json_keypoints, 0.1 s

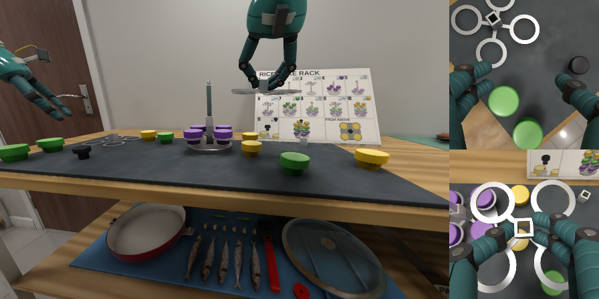R 543 -135 186, 62 -12 -78, -18 -98 0, 16, tips 0 -17 145, 12 16 146, -12 15 147. L 637 377 113, 26 -41 -88, -83 -56 2, 69, tips 0 44 146, 12 -43 147, -12 -42 146. Camera 193 -10 142, 95 -10 -30, -11 -99 0
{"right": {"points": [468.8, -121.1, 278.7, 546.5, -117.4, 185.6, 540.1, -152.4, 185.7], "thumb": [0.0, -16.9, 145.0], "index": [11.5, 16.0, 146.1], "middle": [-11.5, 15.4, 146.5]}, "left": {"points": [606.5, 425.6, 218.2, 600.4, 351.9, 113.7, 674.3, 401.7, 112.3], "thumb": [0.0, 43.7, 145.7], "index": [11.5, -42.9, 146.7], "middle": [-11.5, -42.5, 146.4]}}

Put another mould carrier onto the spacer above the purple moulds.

{"right": {"points": [476.5, -86.5, 311.7, 552.9, -88.1, 218.6, 549.7, -108.8, 218.7], "thumb": [0.0, -8.5, 141.8], "index": [11.5, 10.4, 143.9], "middle": [-11.5, 8.5, 144.0]}, "left": {"points": [604.9, 458.8, 199.5, 603.5, 387.4, 93.1, 674.0, 443.3, 92.7], "thumb": [0.0, 44.5, 145.6], "index": [11.5, -43.2, 146.7], "middle": [-11.5, -42.4, 146.4]}}
